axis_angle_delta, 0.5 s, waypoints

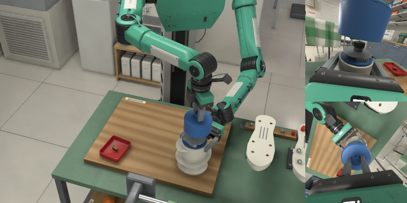R 778 -108 277, -1 0 -100, 98 22 0, 28. L 778 -111 142, 68 -73 0, -73 -68 0, 98. Base. Camera 1753 -401 1184, -76 10 -64, 14 99 -1

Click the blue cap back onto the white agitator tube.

right position: 0.1 -0.3 -0.6; rotation: 0.00 -1.00 0.00 0.2; gripper: 1.8
left position: 0.1 0.0 -0.2; rotation: 0.89 0.44 -0.16 0.4; gripper: 8.0
base: 0.0 0.0 0.0
